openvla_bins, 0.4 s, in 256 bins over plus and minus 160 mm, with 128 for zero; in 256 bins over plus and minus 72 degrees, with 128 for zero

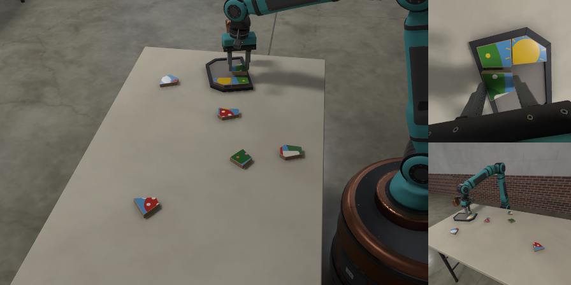R 86 -266 1835, 2 78 63, -99 9 -9, 49. Camera 1777, -1 -78 -63

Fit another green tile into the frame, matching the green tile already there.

128 130 129 128 128 128 92
